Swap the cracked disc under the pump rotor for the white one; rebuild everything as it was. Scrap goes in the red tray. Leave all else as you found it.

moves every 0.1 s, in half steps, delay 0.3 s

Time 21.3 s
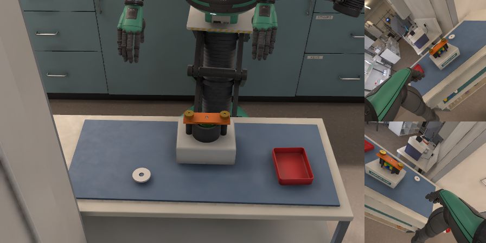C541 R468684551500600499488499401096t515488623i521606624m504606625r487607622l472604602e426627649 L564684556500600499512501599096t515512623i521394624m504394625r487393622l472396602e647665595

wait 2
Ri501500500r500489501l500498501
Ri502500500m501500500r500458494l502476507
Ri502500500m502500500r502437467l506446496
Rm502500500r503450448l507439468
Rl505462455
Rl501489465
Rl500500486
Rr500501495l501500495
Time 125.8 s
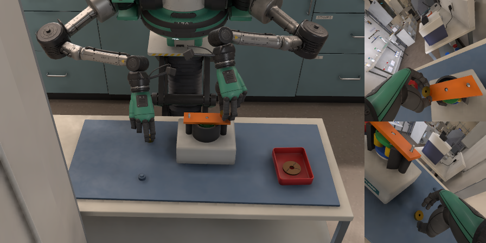C541 R475732504500600500513500401038t515520624i523573625m506573625r490541566l479539560e396686567 L536704495500600500469500595021t515470624i524435625m506434624r490458556l478458551e604677552

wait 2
L499500501
hold
Lt501493498i500504499m500503499
Lt500499500i500501500m500501500
Lt500501500i500499500m500499500
Lt500502500i500498500m500499500
Lt500502500i500498500m500498500
Lt500503500i500497500m500498500
Lt500506500i500495500m500494500r500501502l500501502
Lt500506500i500495500m500495500r500501504l501502503
Lm500497500r500503505l501502505
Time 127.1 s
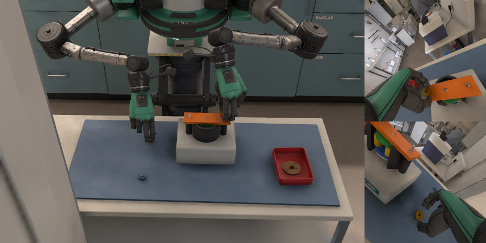C541 R475732504500600500513500401038t515520624i523573625m506573625r490541566l479539560e396686567 L535704495500600500469500595026t515473624i524433625m506432625r490458556l478458551e604677552

Lr500501506l500501504
L504498510
L516496532r500499503l500500502
L506496537r500500502
L462498514r500500502l501500502
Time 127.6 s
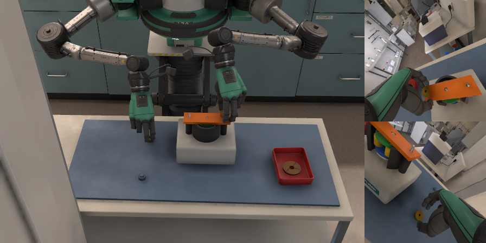C541 R475732504500600500513500401038t515520624i523573625m506573625r490541566l479539560e396686567 L535704495500600500469500595037t515479624i524427625m506427625r490460562l479461556e604677552

L437498482i498509499
L464498451i498512499m501503500
L517500447i499504500m501509499l500500501
L570498479i501500500
L577500521i501498500m500501500e565492548
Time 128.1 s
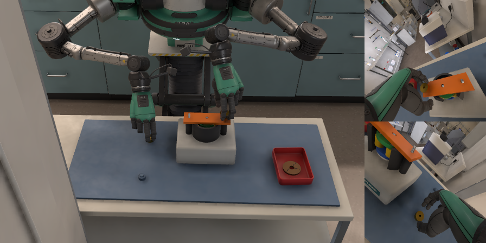C541 R476732504500600501513501401038t515520624i523573625m506573625r490541566l479539560e396686567 L532703497500600500469500595043t515479624i524424625m505419626r490460566l479461559e601678549

L535500556t496497500m500499500e542492532
L474498556
L424498521
L419498478
L459502450i501511500
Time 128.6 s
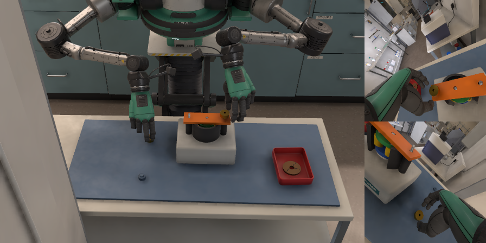C541 R476732504500600500513500401038t515520624i523573625m506573625r490541566l479539560e396686567 L541703497500600500469500595038t515480624i524427625m506427625r490460566l479461560e609677555

L519500452i500504500m501508499
L570496482i500501500
L577498521i500499500m500501500
L534500554e540494533
L473500554m500499500
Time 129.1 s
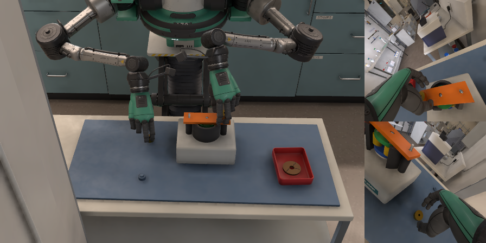C541 R475732504500600501513500401038t515520624i523573625m506573625r490541566l479539560e396686567 L532703491500600501469499595038t515480624i524428626m506426625r490460566l479461560e601677549

L424500521
L420500479
L459502450i500511499
L517500450m501508498
L570498482i500501500e550490534
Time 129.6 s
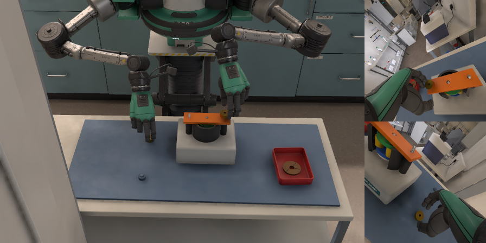C541 R476732504500600500513500401038t515520624i523573625m506573625r490541566l479539560e396686567 L536703499500600499468501595044t515480624i523417626m506425626r490460566l479461560e605677552

L577498521i500499500m500501500
L534500554
L471500556
L423500520
L419498478
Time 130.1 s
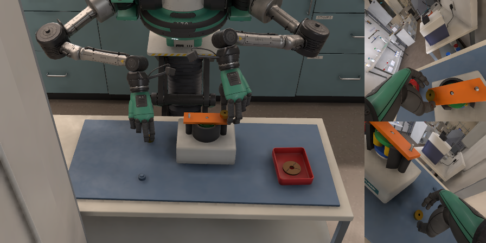C541 R475732504500600500513500401038t515520624i523573625m506573625r490541566l479539560e396686567 L540703493500600500469500595040t516482625i524427625m507427625r490460566l479461560e607676554

L459500450i501511499m500501500
L517500450i500504500m501508499
L570498482i500501500m500502499e552490536
L577500521i500499500
L534500554
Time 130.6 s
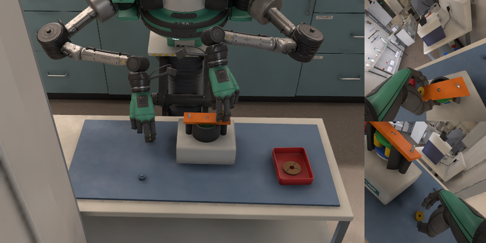C541 R475732504500600501513501401038t515520624i523573625m506573625r490541566l479539560e396686567 L530704494500600501469499595039t515480624i524426625m506425626r490460566l479461560e600678548

L471500556
L423498520
L420498479
L459500450i501511499m500501500
L517500450i500504500m501508499e507488501
